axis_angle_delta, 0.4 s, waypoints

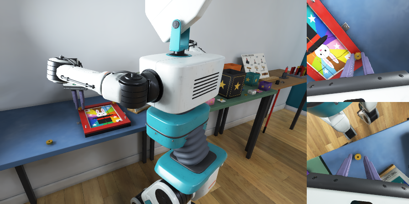R 258 -126 858, 0 0 -100, 71 71 0, 42. L 603 226 868, 0 0 -100, 70 71 0, 24. Base. Camera -342 532 1323, 65 -63 -42, -69 -72 3

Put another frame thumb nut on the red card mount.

right position: 0.2 -0.1 -2.1; rotation: 0.23 -0.08 -0.97 0.5; gripper: 3.5
left position: 0.0 0.0 -0.2; gripper: 1.7
base: 0.0 0.0 0.0
